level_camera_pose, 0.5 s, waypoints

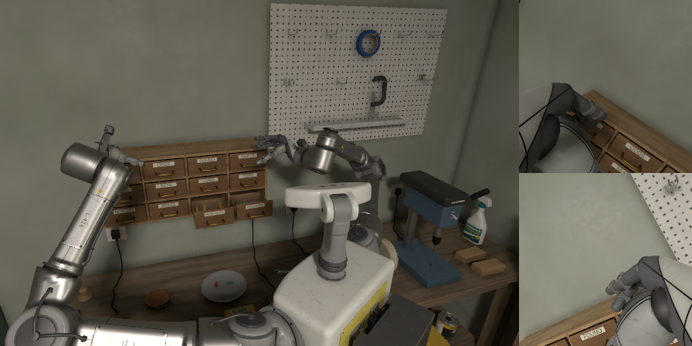R -3 366 1079, -96 27 11, 1 -34 94, 95, tips 9 -10 133, 22 112 135, 5 90 132, -12 97 132. L -387 327 903, 45 43 78, 84 8 -53, 104, tips 9 10 133, 25 -112 135, 6 -113 135, -11 -113 131. Camera 1916, 0 39 92, 100 0 0
R499591520404527511501466594095t500500500i500500500m500500500r500500500 L403582476545543578584508447104t500500500i500500500m500500500r500500500

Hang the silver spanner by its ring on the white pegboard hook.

R499591520404527511501465594074i495500499m501457449r501445441
